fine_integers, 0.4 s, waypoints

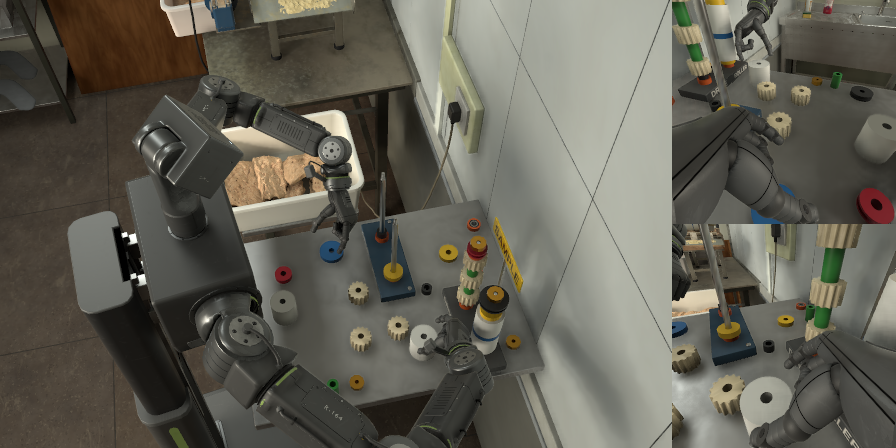R 455 -147 79, -41 48 -77, 76 65 0, 47, tips 13 -1 104, 13 79 105, 5 37 62, -8 34 55, -18 32 50. L 329 155 84, -60 -24 -76, -46 88 9, 47, tips 13 1 104, 12 -79 105, 5 -37 62, -8 -34 55, -18 -33 50. Base. Camera 91 -784 1476, 16 57 -81, 95 -32 -4
45469,-14720,7893,-10503,-22629,-3731,4686,1284,-136,10428,1297,7926,10514,512,3695,6197,-838,3406,5525,-1801,3246,5024,32874,15462,8373,6184,-23570,1124,4688,1297,135,10420,1242,-7935,10510,534,-3691,6192,-845,-3407,5496,-1790,-3257,4997,0,0,0

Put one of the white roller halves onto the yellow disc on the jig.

45456,-14735,7890,-10505,-22627,-3733,4685,1279,-124,10430,1302,7946,10512,513,3696,6207,-841,3415,5518,-1783,3243,5034,22940,6622,8754,-452,-24569,-391,4681,1224,44,10404,1238,-7973,10503,535,-3693,6202,-849,-3409,5478,-1723,-3256,4946,1,-3,-1
